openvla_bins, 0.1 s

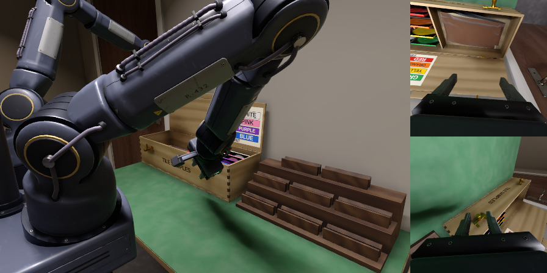R -18 100 764, -18 47 87, -51 -80 32, 35. L -159 -170 1088, 38 75 54, -69 -16 71, 100. Base. Camera 412, -3 -97 -25

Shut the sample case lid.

128 128 128 128 128 128 82 143 123 118 133 129 123 250 128 128 128
